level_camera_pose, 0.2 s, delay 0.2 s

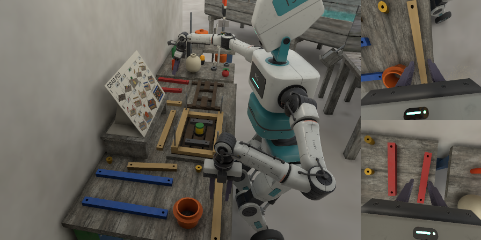R -44 805 1739, -24 97 6, 25 0 97, 49. L 142 815 643, 0 100 0, 99 0 -17, 46. Base. Camera 900, 0 58 81, 100 1 0
R489701685476597506525500597049 L536704411500600500599500483046 B500500500

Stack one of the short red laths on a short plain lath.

R486706689475597507526500596049
